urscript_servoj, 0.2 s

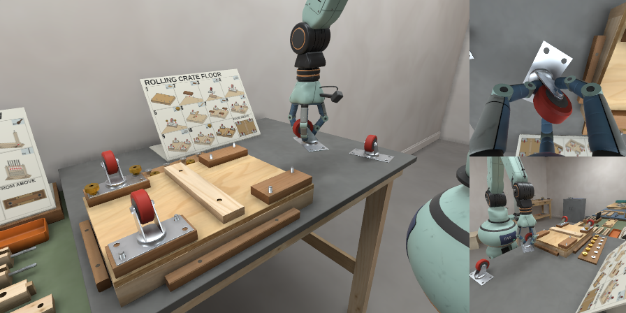R joints 7 21 119 1 33 -70, 400 -55 112, -1 -1 -100, 47 88 -1, 27, tips 0 -19 144, 21 9 145, -21 9 145. Torso joints 277. Base. Camera -70 522 352, 76 -53 -39, -59 -81 -5
servoj([0.1262, 0.3602, 2.0761, 0.0122, 0.5757, -1.2176])
rq_move(207)
set_thumb([0.000, -0.019, 0.144])
set_index([0.021, 0.009, 0.145])
set_middle([-0.021, 0.009, 0.145])
set_torso([0.277])
set_base([0.000, 0.000, 0.0000])

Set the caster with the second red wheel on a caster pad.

servoj([0.0301, 0.3874, 1.9739, 0.0073, 0.6503, -0.8815])
rq_move(234)
set_thumb([0.000, -0.016, 0.143])
set_index([0.007, 0.007, 0.140])
set_middle([-0.007, 0.007, 0.140])
